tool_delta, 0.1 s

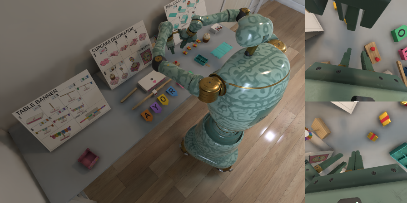R 216 998 1063, -34 94 -3, 94 34 7, 0. L 147 1007 1031, 30 95 3, 9 1 -100, 30. Base. Camera 1096, 0 86 51, 100 0 0

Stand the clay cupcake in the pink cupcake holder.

R513519490497501508532 L495491492507502487505 B500500500
